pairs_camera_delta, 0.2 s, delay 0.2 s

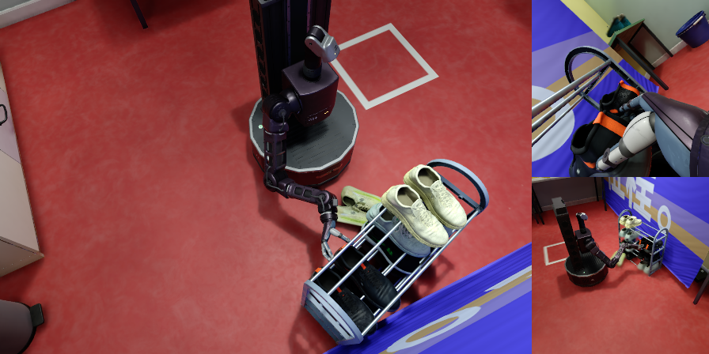R 267 259 1312, 64 67 -37, -76 62 -20, 78, tips 13 -5 105, 17 85 106, 4 85 105, -10 85 103, -23 84 88. Base. Camera 1743, -7 -42 -90

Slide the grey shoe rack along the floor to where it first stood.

position x=-30 y=-30 z=+17 rotation rx=-0.6 ry=-1.3 rz=+0.3 grip=-10 thumb thumb_x=-1 thumb_y=+7 thumb_z=-1 index index_x=+0 index_y=-7 index_z=-1 middle middle_x=+0 middle_y=-8 middle_z=+0 ring ring_x=+0 ring_y=-6 ring_z=+0 little little_x=+0 little_y=-2 little_z=+1 | base forward=+0 left=+0 turn_left=+0.0
